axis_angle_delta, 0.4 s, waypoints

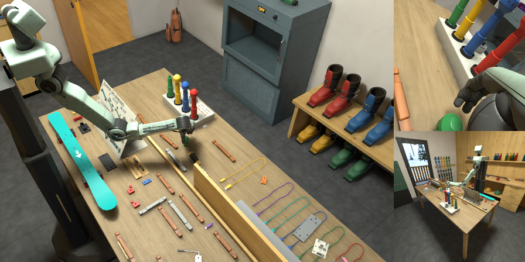R 638 -213 897, 0 0 -100, 71 71 0, 60, tips 20 17 148, 30 95 150, 8 96 150, -13 48 80. Base. Camera -78 -1358 2298, 40 58 -71, 82 -57 0

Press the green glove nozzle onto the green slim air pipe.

position: 0.1 0.0 -2.6; rotation: -0.40 -0.88 -0.24 0.1; gripper: 4.6; thumb: 0.0 0.6 0.0; index: 0.0 -0.8 0.0; middle: 0.0 -0.8 0.0; ring: 0.0 0.0 0.0
base: 0.0 0.0 0.0
